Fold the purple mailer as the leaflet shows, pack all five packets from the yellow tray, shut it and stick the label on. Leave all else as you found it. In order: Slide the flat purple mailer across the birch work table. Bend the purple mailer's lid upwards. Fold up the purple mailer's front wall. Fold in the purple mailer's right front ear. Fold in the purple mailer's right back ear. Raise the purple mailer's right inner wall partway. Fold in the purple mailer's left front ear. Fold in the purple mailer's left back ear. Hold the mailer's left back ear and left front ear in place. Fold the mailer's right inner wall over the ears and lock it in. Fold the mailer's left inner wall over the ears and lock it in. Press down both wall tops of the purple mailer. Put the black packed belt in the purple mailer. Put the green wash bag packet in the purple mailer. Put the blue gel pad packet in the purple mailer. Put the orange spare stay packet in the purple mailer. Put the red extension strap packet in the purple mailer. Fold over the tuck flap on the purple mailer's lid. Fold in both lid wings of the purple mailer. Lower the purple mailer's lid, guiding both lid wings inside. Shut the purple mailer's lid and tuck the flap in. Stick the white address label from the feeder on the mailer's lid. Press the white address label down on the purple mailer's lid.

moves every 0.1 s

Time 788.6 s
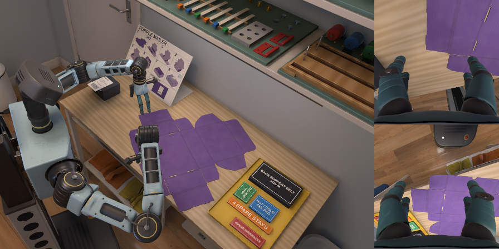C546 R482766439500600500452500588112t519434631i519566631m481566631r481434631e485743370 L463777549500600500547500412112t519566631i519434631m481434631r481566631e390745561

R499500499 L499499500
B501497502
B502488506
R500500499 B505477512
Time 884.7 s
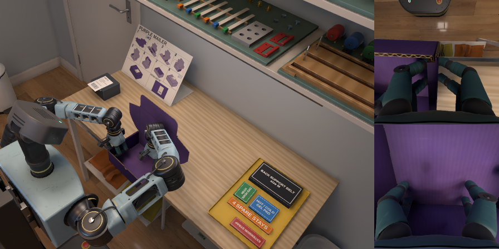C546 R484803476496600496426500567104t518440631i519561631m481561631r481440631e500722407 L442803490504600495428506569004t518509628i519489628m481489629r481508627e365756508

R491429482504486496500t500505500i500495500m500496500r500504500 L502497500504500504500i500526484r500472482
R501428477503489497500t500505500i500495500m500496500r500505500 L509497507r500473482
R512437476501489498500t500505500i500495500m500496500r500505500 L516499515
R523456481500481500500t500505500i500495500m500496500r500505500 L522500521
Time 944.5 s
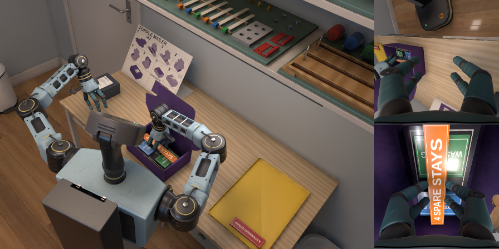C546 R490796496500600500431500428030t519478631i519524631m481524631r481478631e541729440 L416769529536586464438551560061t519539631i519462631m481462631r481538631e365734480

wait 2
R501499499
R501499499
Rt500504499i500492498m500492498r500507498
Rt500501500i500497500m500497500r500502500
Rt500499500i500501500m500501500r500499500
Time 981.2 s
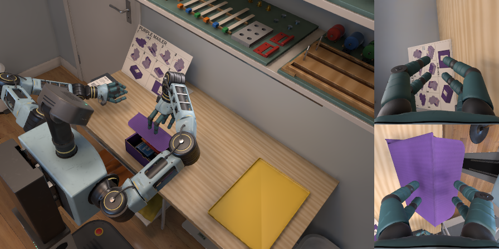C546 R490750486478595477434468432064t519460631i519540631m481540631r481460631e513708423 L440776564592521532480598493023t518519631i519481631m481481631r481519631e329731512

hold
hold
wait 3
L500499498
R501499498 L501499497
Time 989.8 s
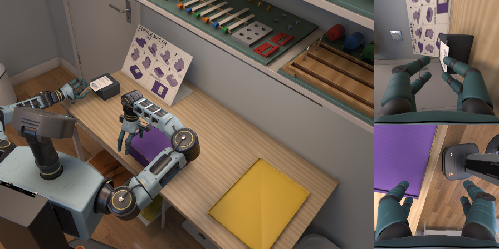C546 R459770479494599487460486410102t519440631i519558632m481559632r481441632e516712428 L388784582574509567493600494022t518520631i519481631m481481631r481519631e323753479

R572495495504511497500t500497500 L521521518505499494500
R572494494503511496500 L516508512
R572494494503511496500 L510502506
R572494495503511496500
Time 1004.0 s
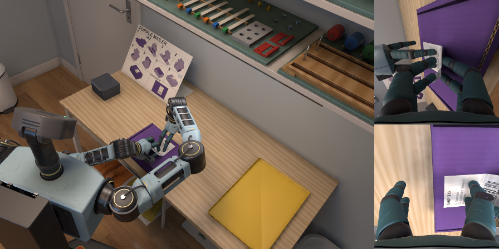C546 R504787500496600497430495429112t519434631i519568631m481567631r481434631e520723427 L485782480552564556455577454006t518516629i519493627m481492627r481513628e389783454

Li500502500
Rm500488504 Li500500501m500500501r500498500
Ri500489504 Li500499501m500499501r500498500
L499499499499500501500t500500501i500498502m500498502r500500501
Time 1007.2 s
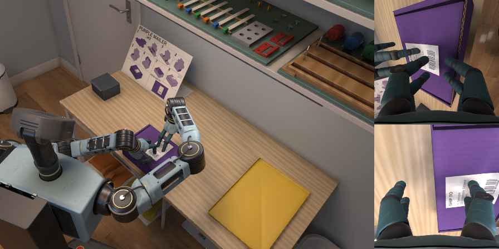C546 R503787499496600497430495429112t519434631i519566631m481566631r481434631e520723427 L478782474536585539440553440033t518525631i519476632m481476631r481524631e393773464

R503488505m500476506 L475470511502502498500t500526500i500474500m500474500r500526500
R506486512503497496500 L462469525504504495500i500479499
R508489518503496497500i500487502m500486502 L452475538505505494500
R507498516i500497500m500496500 L445482546506506492500i500495499
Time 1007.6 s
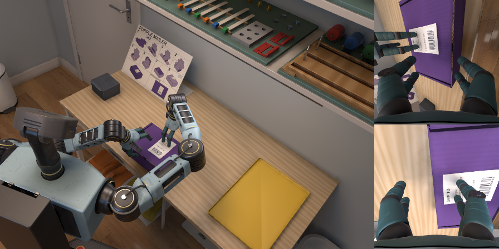C546 R506784503499600499431498427095t519434631i519545636m481545636r481434631e519722428 L467773481542581540441558444078t518547631i519453631m481454632r481547631e386774469

R505507511i500513497m500513497 L442486550506506492500r500502500
R502514505i500519495m500520495 L442488552506508492500
R501516502501499499500i500519495m500519495 L443488553506509493500
Ri500515495m500516495 L443489554506511493500
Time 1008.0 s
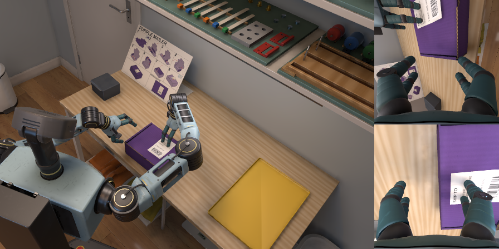C546 R507786505498600500432499427111t519434631i519561632m481561633r481434631e518723430 L450769497553575540442566453079t518548631i519452631m481453631r481548631e365777474

R499509499i500511496m500512496 L444490554506513493500
R498499498i500510497m500510496 L444490554505515493500
R495489494i500508497e503490495 L449490548505514493500
R484483483 L463491534504510495500
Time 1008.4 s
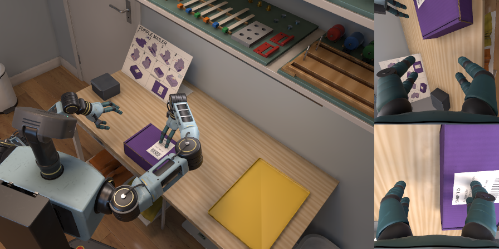C546 R506786505499600499433499426112t519434631i519571629m481571629r481434631e518723430 L433766512564569535440573466079t518548631i519452631m481453631r481548631e344777473

R473482472i500499500m500499501 L479494518
R466489464i500496502m500495502
R466498464i500495502
R474508472i500496502
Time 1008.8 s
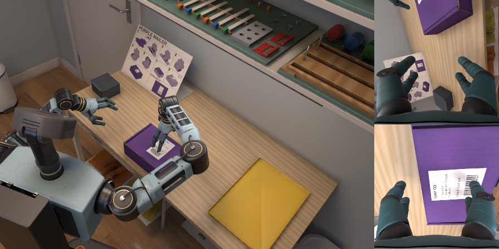C546 R497783495500600501433501426112t519434631i519568630m481568630r481434631e522719423 L429765515566567534441574469079t518548631i519452631m481453631r481548631e339777472

R484515482i500497501m500498501
R491519491
R496518496
R498512498
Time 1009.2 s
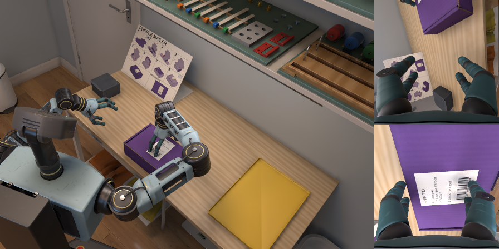C546 R494787492500600500433500426112t519434631i519567631m481567631r481434631e524720422 L429765515566567535441574469079t518548631i519452631m481453631r481548631e339777472

R499505498
R499493498
R499483498
R499483499m500499500
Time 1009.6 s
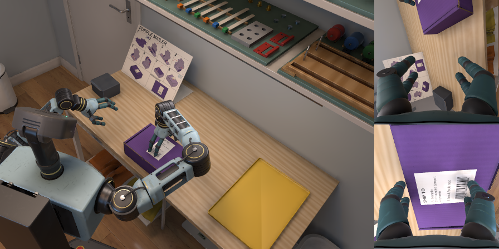C546 R494785492499600500433499426112t519434631i519566631m481566631r481434631e524720422 L429766515566567535441574469079t518548631i519452631m481453631r481548631e339777472

R500486499
hold
hold
Rm500501500
hold
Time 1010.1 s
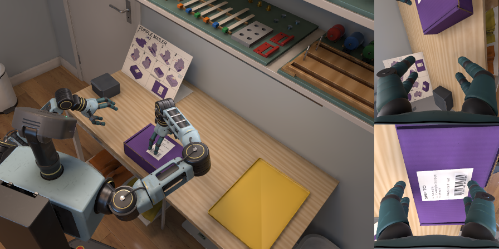C546 R494783492500600500433500426112t519434631i519566631m481566631r481434631e524719421 L429765515566567535441574469079t518548631i519452631m481453631r481548631e339777472

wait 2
L498500498
R500500499 L498499497
hold
L499499498
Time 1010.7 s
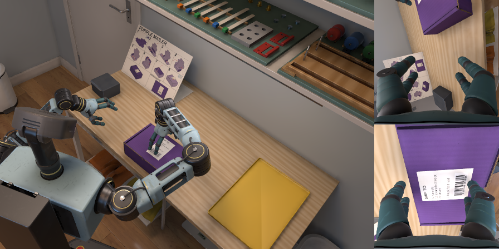C546 R494783492500600500433500426112t519434631i519566631m481567631r481434631e524719421 L429765515566567535441574469079t518548631i519452631m481453631r481548631e339777472

hold
hold
R509480493500499500500
R519462486500498500500
R531455473
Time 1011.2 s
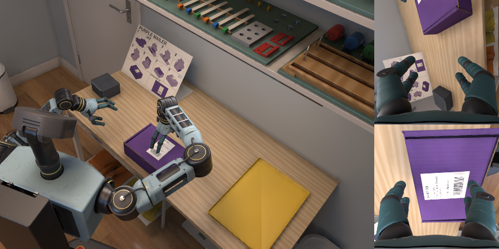C546 R498776490500600500433500425112t519434631i519566631m481566631r481434631e525718419 L429765515566567535441574469079t518548631i519452631m481453631r481548631e339777472

R539460461
R544469452e519495449
R546476447
R547481444
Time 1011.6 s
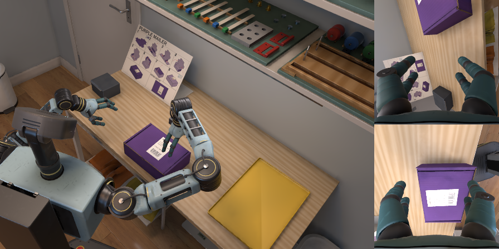C546 R512767476500600501434501425112t519434631i519566631m481566631r481434631e531716404 L429765515566567534441574469079t518548631i519452631m481453631r481548631e339777472

R547483443
R547483442
R544484445
R532488459
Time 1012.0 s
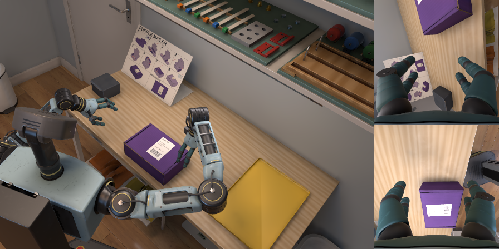C546 R525762462499600501434501425112t519434631i519566631m481566631r481434631e536720386 L429765515566567534441574469079t518548631i519452631m481453631r481548631e339777472

hold
R507497489
hold
hold
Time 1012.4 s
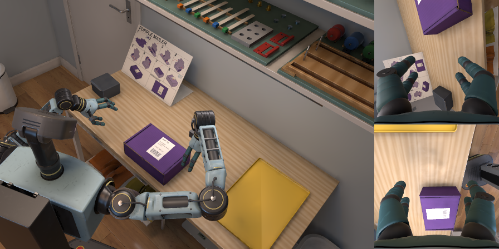C546 R530761456499600501434500425112t519434631i519566631m481566631r481434631e536722381 L429765515566567535441574469079t518548631i519452631m481453631r481548631e339777472

hold
hold
hold
hold
